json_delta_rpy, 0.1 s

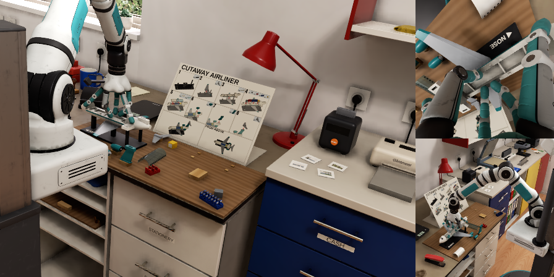R 550 303 108, 0 1 -100, 100 10 0, 23, tips 0 -20 146, 108 -35 133, 12 16 146, -11 16 146, -113 -37 129. Base. Camera -449 -786 661, 77 51 -39, 60 -79 13

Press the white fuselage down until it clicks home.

{"arm": {"position": {"x": -0.1, "y": 0.1, "z": -3.1}, "grip": 0.17}}
